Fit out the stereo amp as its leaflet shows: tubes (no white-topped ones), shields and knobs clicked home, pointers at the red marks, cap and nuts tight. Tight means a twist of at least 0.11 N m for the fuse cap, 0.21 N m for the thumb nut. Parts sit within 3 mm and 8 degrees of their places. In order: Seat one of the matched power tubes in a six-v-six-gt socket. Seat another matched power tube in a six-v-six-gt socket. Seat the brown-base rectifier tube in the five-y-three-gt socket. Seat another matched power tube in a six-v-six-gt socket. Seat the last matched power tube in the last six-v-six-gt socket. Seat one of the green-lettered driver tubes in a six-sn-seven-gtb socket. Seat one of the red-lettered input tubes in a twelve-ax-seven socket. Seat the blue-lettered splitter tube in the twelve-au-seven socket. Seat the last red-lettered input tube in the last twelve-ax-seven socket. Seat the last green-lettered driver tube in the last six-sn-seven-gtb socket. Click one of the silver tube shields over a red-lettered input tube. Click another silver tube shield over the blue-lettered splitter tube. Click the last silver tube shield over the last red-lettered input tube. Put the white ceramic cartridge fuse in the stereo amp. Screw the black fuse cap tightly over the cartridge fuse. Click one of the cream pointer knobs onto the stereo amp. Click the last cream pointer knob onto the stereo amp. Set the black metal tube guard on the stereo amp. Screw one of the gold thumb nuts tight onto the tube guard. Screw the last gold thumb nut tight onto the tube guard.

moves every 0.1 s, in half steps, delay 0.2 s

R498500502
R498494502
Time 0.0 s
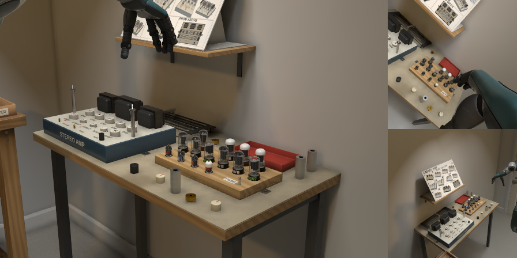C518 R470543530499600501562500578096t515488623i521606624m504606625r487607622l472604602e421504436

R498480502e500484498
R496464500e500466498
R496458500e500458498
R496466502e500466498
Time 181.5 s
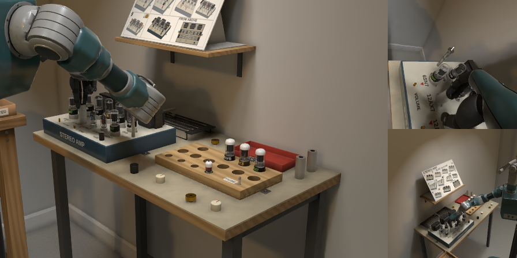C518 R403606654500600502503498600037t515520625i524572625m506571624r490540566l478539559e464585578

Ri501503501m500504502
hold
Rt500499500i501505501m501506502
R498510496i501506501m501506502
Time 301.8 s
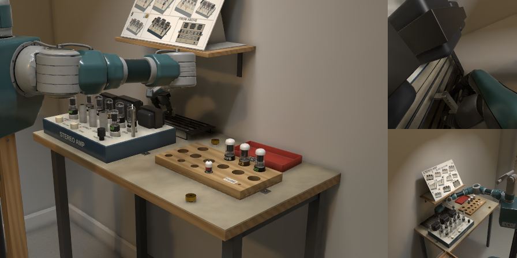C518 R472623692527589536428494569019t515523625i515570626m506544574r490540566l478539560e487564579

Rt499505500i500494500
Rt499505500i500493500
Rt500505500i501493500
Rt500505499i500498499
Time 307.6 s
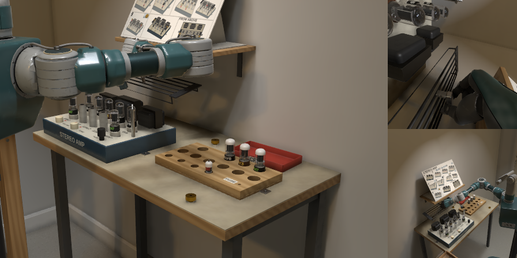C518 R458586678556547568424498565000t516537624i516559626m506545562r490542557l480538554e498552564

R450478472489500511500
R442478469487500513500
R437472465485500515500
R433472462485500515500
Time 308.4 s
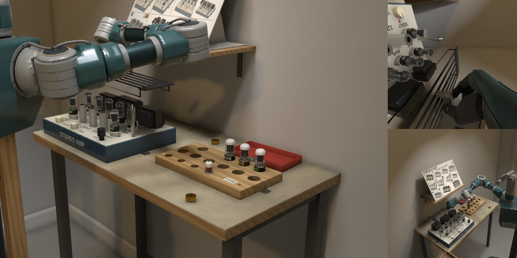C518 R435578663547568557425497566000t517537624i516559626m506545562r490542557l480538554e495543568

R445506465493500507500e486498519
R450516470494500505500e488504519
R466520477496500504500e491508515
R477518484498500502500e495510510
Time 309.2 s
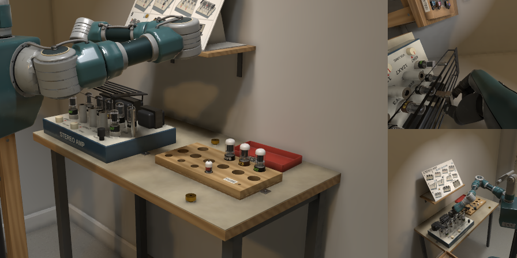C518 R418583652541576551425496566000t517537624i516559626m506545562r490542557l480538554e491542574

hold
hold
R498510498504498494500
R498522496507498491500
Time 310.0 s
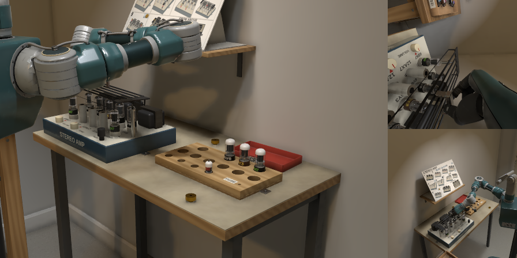C518 R419587652544572554424497565000t517537624i516559626m506545562r490542557l480538554e491544574

hold
hold
R496498498500500498500
R496502498501500494500
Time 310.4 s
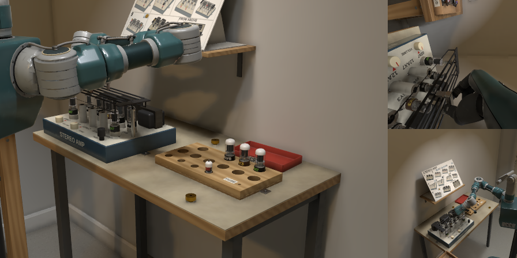C518 R419589652545570556424497565000t517537624i516559626m506545562r490542557l480538554e491546575

R496502498
R496502498
R496502498
R498502498
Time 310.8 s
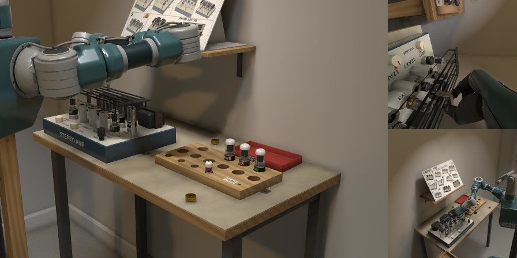C518 R419590652546569556424499564000t517537624i516559626m506545562r490542557l480538554e490546575

hold
R498500500
R496500500
R494500498
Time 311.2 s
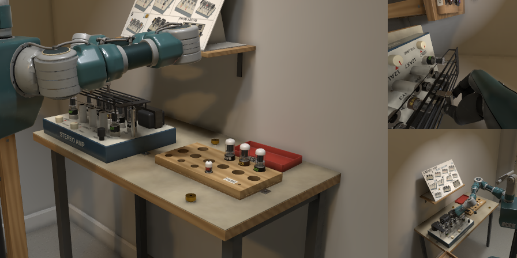C518 R419590652546569556424499564000t517537624i516559626m506545562r490542557l480538554e490546575

R494500498
R496502498
R498504498
R498506498
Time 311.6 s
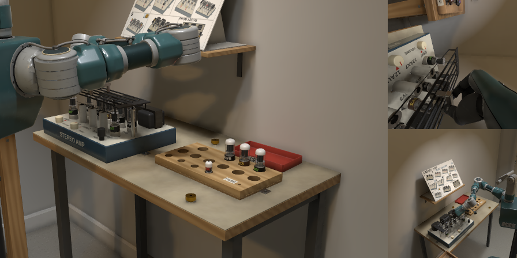C518 R419591652546569556424499564000t517537624i516559626m506545562r490542557l480538554e490547576

R498506498
R498506500
R496506500
R496506498
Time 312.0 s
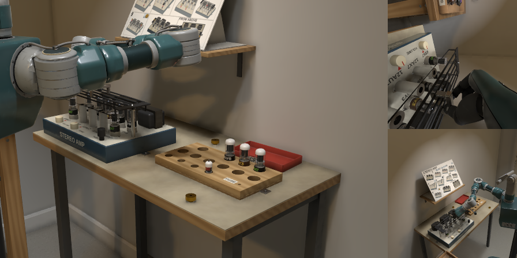C518 R419593652546569556424499564000t517537624i516559626m506545562r490542557l480538554e490548576

R496504498
R498502498
R498502498
R496498498
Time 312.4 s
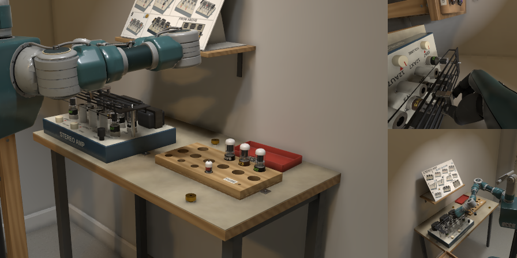C518 R419594652546569556424499564000t517537624i516559626m506545562r490542557l480538554e490549576

hold
R498498500
hold
hold
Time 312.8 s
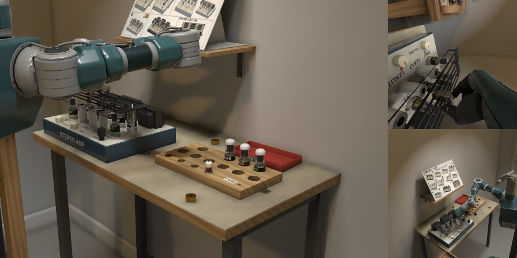C518 R419594652546569556424499564000t516537624i516559626m506545562r490542557l480538554e490549576

hold
Rt503526488i506471486l500499500
Rt501508497i502491497l500499500
Rt500499500i500501500l500501500
Rt500499500i500502500l500501500
Rt500499500
Rt500499500i500502500
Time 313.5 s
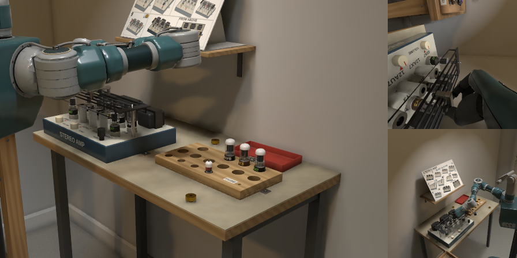C518 R419594652546569556424499564004t517535624i516561626m506545562r490543557l479538554e490549576

Rt499494500i499505500m500500502r500500502l501500501
Rt499490500i499509499m500499505r501498503l501501503
Rt499492500i500506499m500497506r501497504l501500503
Rm500500505r500498504l500500503
Rm500501504r500498503
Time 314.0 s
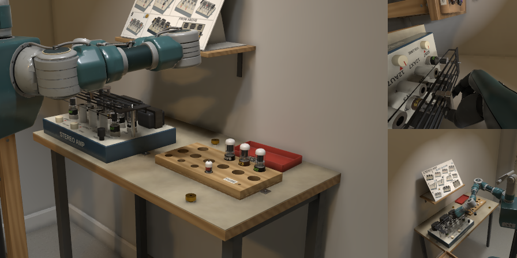C518 R419594652546569556424499565012t516529624i515566626m506545565r490542559l479539555e490549576

Rm500500505r500500502l500500502
Ri499499500r500500502
Rm500500502r500500502
R498496498m500500501r500500502
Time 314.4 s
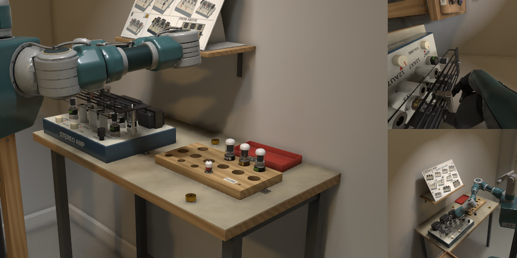C518 R419594652546569556424499564017t515525624i516570625m506544571r490539563l478539558e490549576

R498482498
R498466498r500501501
R496462500
R496468500
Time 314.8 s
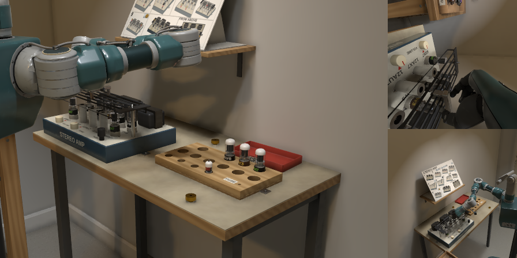C518 R419592652546569556424499564017t515524624i515569625m507543574r490539565l479539559e490548576

R498482500
hold
hold
hold
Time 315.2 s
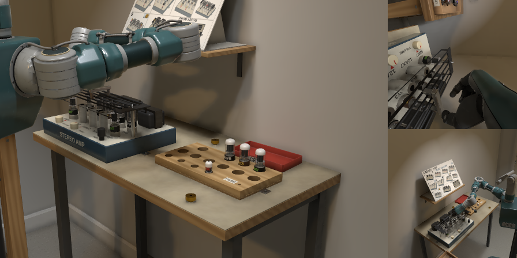C518 R419586652546569556424499565017t515524624i515569625m507543574r490540566l479539559e490544575

hold
hold
R496502500
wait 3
Rt499499501i500502501m500500502
Rt499491502i500512502m499502514
Rt499478501i503521501m498512534
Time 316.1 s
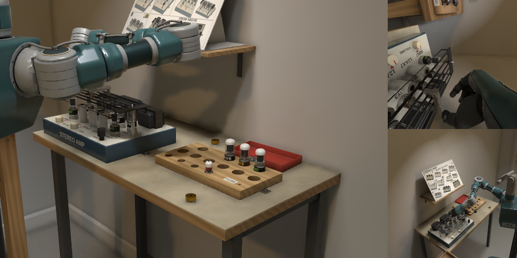C518 R419587652546569556424499565017t515524624i515569625m507543574r490540566l479539559e490545575

Rt500470499i506528499m497540546
Rt501473497i505522498m500560534
Ri506514497m502543514
Rm503525501
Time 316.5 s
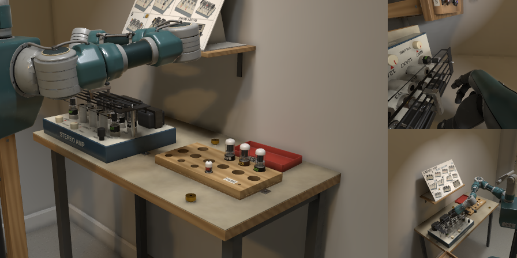C518 R419587652546569556424499565070t515498625i519597627m504568619r490540566l479539559e490545575

hold
Rm500505500
hold
hold
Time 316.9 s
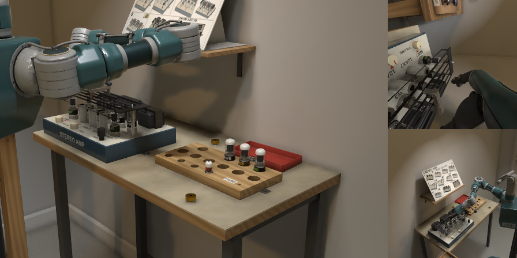C518 R419587652546569556424499565096t515488623i523603625m507606625r490540566l479539559e490545575

R498496498t500503501i500501500
R511480493500502500500t500511501i500495500m500494500
R527466486500506500500t500516501i500489500m500489500
R556474477500512502500t500513500i500489500m500488500
R579492469498516502500t499511500i500489500m500488500e540496431
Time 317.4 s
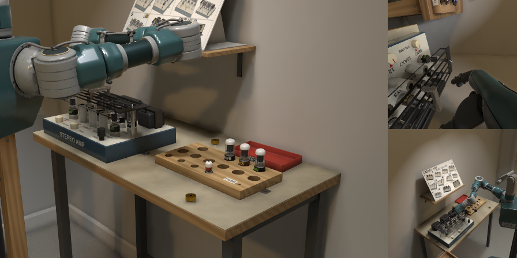C518 R421584651547569555424499565091t516495624i523599626m506602625r490540566l479539559e491544574

R591510466496520502500t499512500i500489500m500488500e540502425
R591518466496520502500t500513500i500489500m500488500
R589524467498520502500t500505500i501489500m500488500
R589528469498520504500t500503500i500495500m500495500
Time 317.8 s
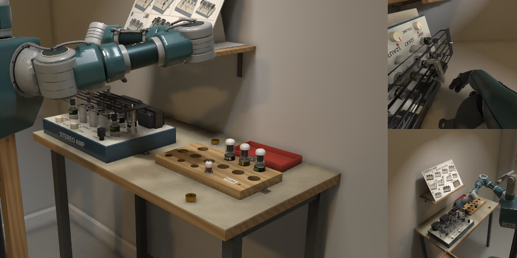C518 R439583645552571548433499574059t515512624i523584626m506586625r490540566l479539559e498543561

R589534471496518504500t500502500i500496500m500495500
R589538473496518504500t500503500m500497500
R588542477496520504500i500497499m500497499e514518435
R586546481498520506500t501513498i500493499m500493498r500500498l500501498e509514441
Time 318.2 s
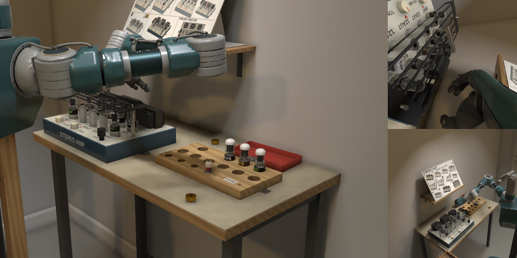C518 R459590638556573539444499583045t515517624i523576626m506577626r490540566l479539559e505548545

R581554487498520506500t500501500i500501500m500499500r500500501l500500501
R579560489495518508500r500500501
R579562495495518510500m500503501
R576564500495518512500i500501500
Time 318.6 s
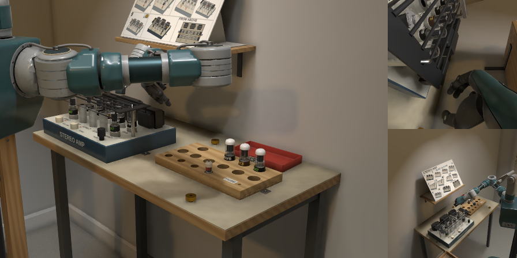C518 R478601635557577529457499590035t515523624i524573625m506573625r490540565l478539559e507552533

R574568506495520516500
R569568510494520520500
R565562516494518524500
R561552519494516528500
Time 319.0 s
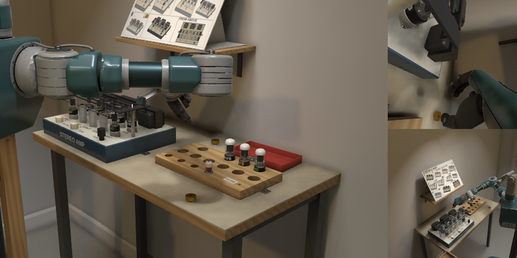C518 R494616635552584517470499595041t515519624i524575625m506575625r490540566l478539560e508557529

R552536521493516532500
R545522518493514532500
R541510517495512532500e498494526
R537504517497512532500
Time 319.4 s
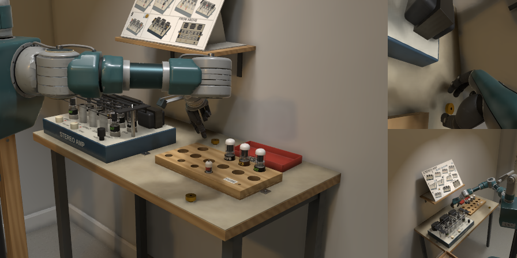C518 R507627639534594506482500598041t515519624i523575625m506575625r490540566l478539560e507559533

R535500517497512532500
R529502514497510530500
R521508512500508524500
R513512507500506518500
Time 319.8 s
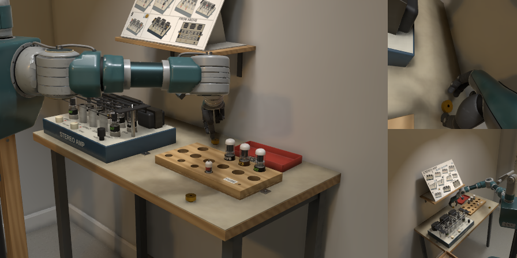C518 R514628643511599501491500600041t515519624i523575625m506575625r490540566l478539560e506559538

R506508502
hold
hold
R496498500500500500500
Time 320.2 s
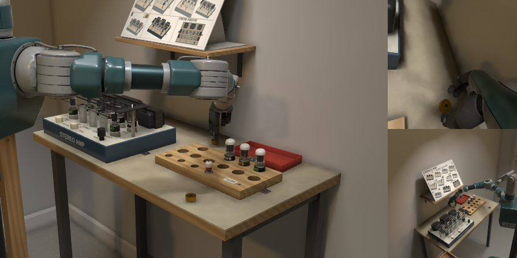C518 R517631645500600500494500600041t515519624i523575625m506575625r490540566l478539560e506562542

hold
hold
R498508496
R501518492
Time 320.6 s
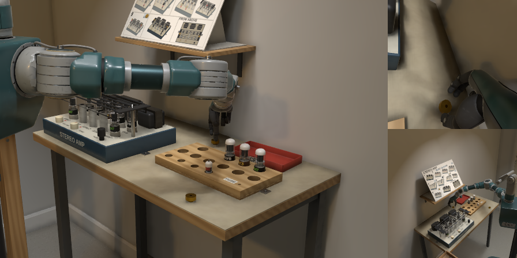C518 R517631645500600500494500600041t515519624i523575625m506575625r490540566l478539560e506562542

R501520494
R500516498
R496508500
hold
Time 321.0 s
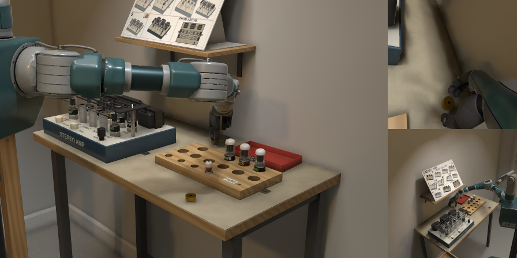C518 R517634644500600500494500600041t515519624i523575625m506575625r490540566l478539560e506563542

hold
R498498498
Rt500503500i500498500m500497500
Rt500506500i500495500m500495500
Rm500495500
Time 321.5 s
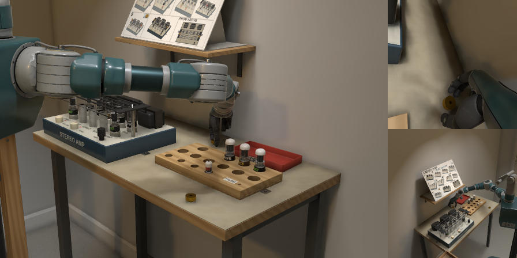C518 R517635644500600500494500600041t515519624i523575625m506575625r490540566l478539560e505564542

Rt500505500i500495500m500495500
Rt500504500i500495500m500495500
Rt500504500i500495500m500495500
Rt500504500i500495500m500495500
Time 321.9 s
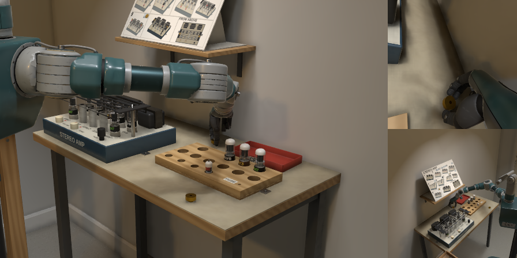C518 R517635644500600500494500600029t515525624i523569625m506569625r490540566l478539560e505564542

Rt500499500i501500500m500495500
Rt500503499i500498499m500499499l501500499
Rt501511497i499495499m500497498r500500498l501501498
Rt501515496i499494499m500496498r500500497l501500497
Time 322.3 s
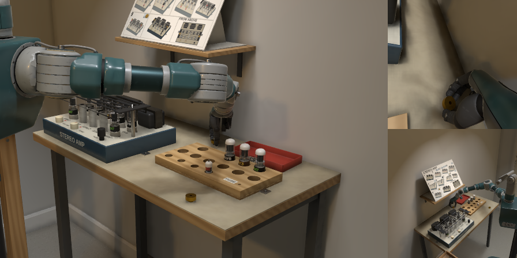C518 R517635644500600500494500600023t515527625i524566625m506563626r490540566l478539560e505564542

Rm500495498l501500497
Ri499492498m500494498r500500497
Rr500500497l500500497
Rt502513497
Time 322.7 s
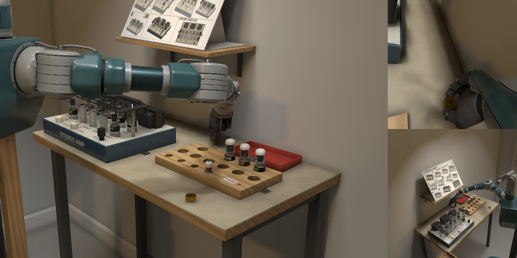C518 R517635644500600500494500600020t515530624i524565626m506564625r491540563l479539557e505564542

Rr500500497l500500498
Rt502514496l500501498
Rm500494498r500500498l501499500
hold
Ri498492497
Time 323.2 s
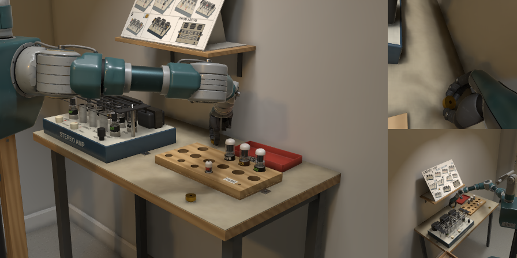C518 R517635644500600500494500600020t515530624i524565626m506563625r491540559l479539554e505564542

hold
hold
hold
hold
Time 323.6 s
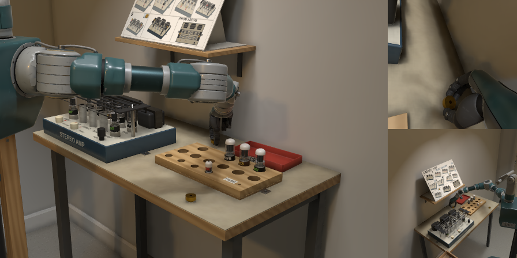C518 R517635644500600500494500600020t515530624i524565625m506563625r491540559l480538554e505564542

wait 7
R490474495500502496500
R481454492499502488500
R461456485500502478500e506460474
R444474477501502470500
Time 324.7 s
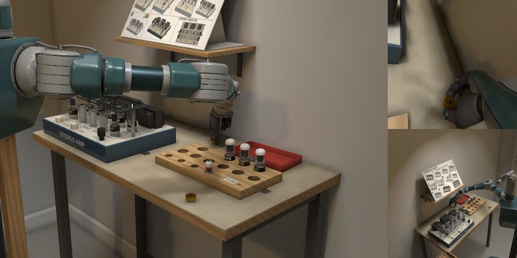C518 R517634644501600500495500600020t515530624i524565625m506563625r491540559l480538554e506563541

R432482474501502464500
R426482474499504464500
R421464479501504468500
R417446487500502474500
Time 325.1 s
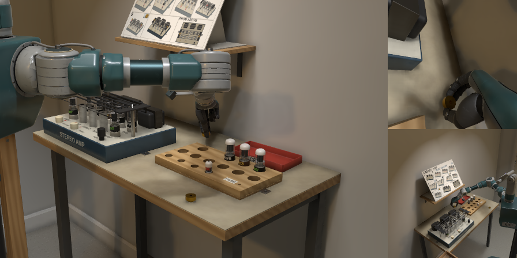C518 R507627639522598501496500600020t515530624i524565625m506563625r491540559l480538554e507556535

R416432493500500482500
R418428501499498490500
R421426509e493470538
R422428516500496500500e488464545
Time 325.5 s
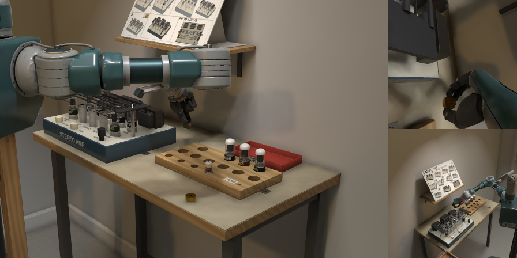C518 R491616636540592501498500600020t515530624i524565625m506563625r491540559l480538554e507554537

R420430523500496504500e486462549
R417436527499496508500
R417440533499496508500
R415446537499496510500
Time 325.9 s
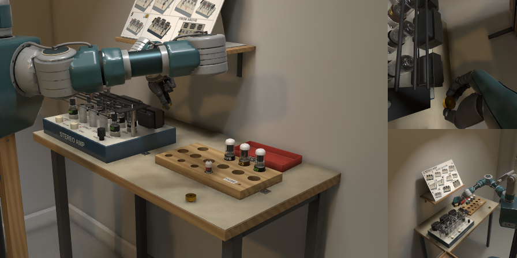C518 R475601639541591502496499600020t515530624i524565625m506563625r491540559l480538554e505547546

R412452541499494512500
R414458543499494512500e467474563
R414464547499494512500
R412468549499494512500
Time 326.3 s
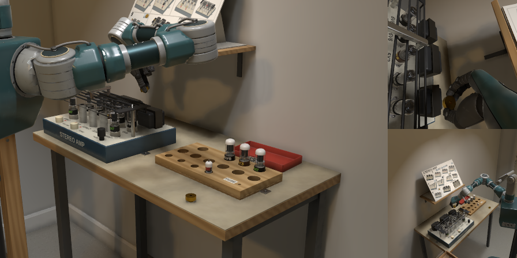C518 R456590646534594503492500600020t515530624i524565625m506563625r491540559l480538554e499541559

R411476551499494512500
R411480553501494514500e453492562
R411486555499494514500
R411488557499494514500
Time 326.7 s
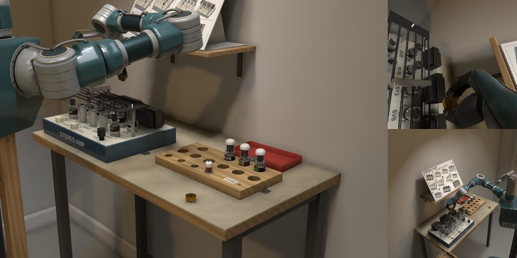C518 R438583657526597503488500599020t515530624i524565625m506563625r491540559l480538554e490537574

R413496557499494514500
R413500557499494514500
R413502557501494514500e437512553
R413506557501494514500e434510549
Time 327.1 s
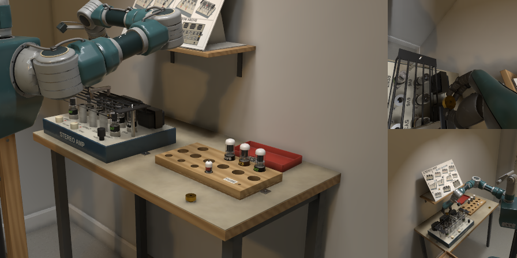C518 R420581667517599502484500599020t515530624i524565625m506563625r491540559l480538554e477538587

R417512555499494514500
R423520552499494514500
R442526539499496510500
R462530523499498506500
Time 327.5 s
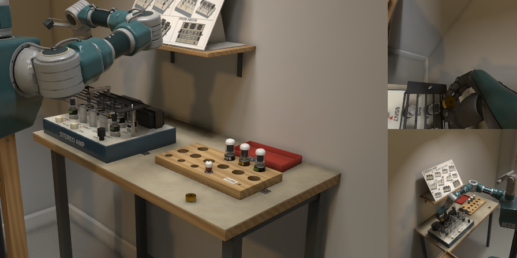C518 R399583681505600501479500598020t515530624i524565625m506563625r491540559l480538554e462540598

R483518509
R496506502
hold
R498500498
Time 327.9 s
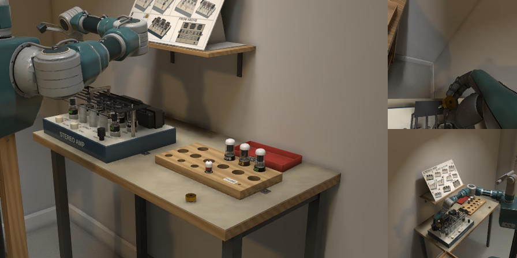C518 R390588687500600500477500597020t515530624i524565625m506563625r491540559l480538554e454545603

hold
hold
hold
R500500498
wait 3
R500514498502500500500
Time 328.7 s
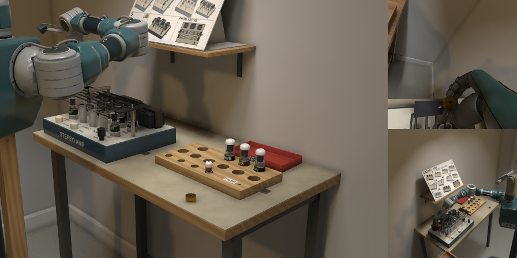C518 R390588687500600500477500597020t515530624i524565625m506563625r491540559l480538554e455546603

R500526496504500500500
R500528496
R498520498
R498514498
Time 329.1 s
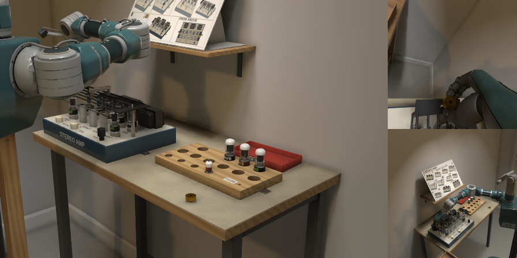C518 R391592687500600502477498597020t515530624i524565625m506563625r491540559l480538554e456547603

R498508498
R500504500
hold
R498502498
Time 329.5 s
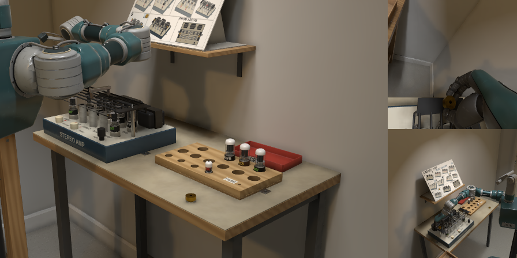C518 R391595687499600502477498597020t515530624i524565625m506563625r491540559l480538554e456549603

hold
R498506498
R498512498
hold
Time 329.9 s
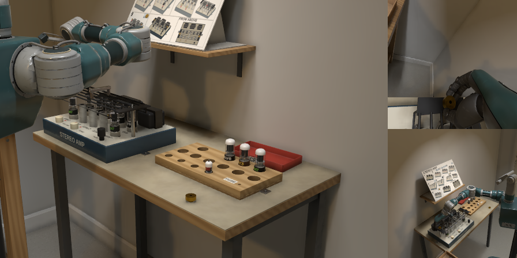C518 R391595687499600502477498597020t515530624i524565625m506563625r491540559l480538554e456550603

hold
hold
R498502498498492500500t501510497i499494498m500495498
R498504498496484500500t500503499i500498499m500498499
